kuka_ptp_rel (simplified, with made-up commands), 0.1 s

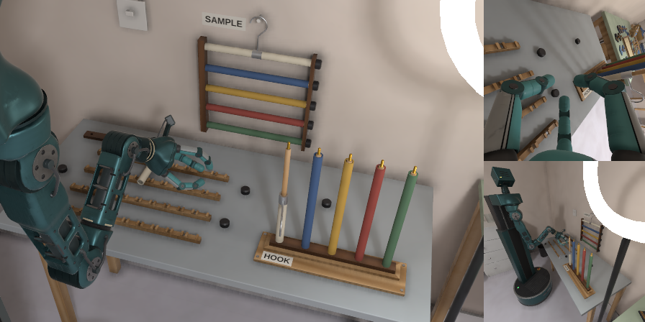R joints -53 4 128 -10 -80 108, 437 259 860, 83 -13 -54, 5 -95 30, 35, tips 0 -26 152, 22 13 152, -22 13 152. Torso joints 562. Base. Camera 220 -746 1759, 23 73 -64, 96 -29 2

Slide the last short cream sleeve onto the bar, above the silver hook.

PTP_REL {A1 0.01, A2 2.06, A3 -0.93, A4 3.15, A5 -3.53, A6 -0.40}
GRIP(35.2)
